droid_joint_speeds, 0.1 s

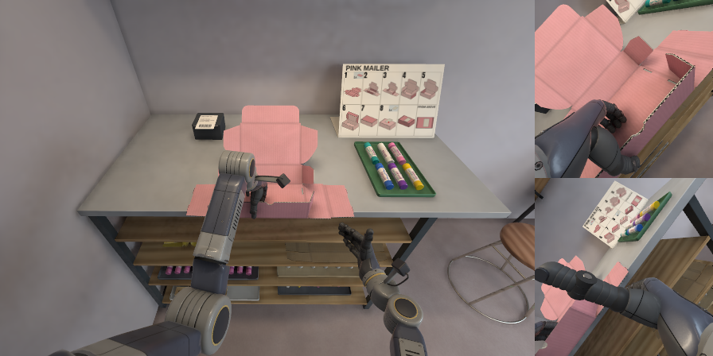R joints 5 -10 12 92 84 -32 7, 510 -194 840, 61 79 -10, 77 -61 -18, 90, tips 122 1 32, 21 104 125, 4 106 125, -13 107 122, -29 103 103. L joints -25 46 13 68 -8 -84 -2, 602 30 872, -13 3 -99, -96 25 14, 60, tips 15 -6 124, 21 -83 125, 4 -80 125, -12 -76 122, -28 -78 109. Torso joints 559. Base. Head 0 42. Camera 114 -1 1428, 74 0 -67, 0 -100 0

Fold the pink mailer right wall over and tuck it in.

[-0.04, 0.18, -0.03, 0.10, -0.48, 0.02, 0.53, 0.06, 0.000, 0.000, 0.000, 0.000, 0.000, 0.000, 0.000, 0.000, 0.000, 0.000, 0.000, 0.000, 0.000, 0.000, 0.000, 0.00, -0.01, 0.00, 0.02, 0.00, -0.01, 0.00, 0.40, 0.000, 0.000, 0.000, 0.000, 0.000, 0.000, 0.000, 0.000, 0.000, 0.000, 0.000, 0.000, 0.000, 0.000, 0.000, 0.000, 0.000, 0.000, 0.00, 0.00, 0.00]
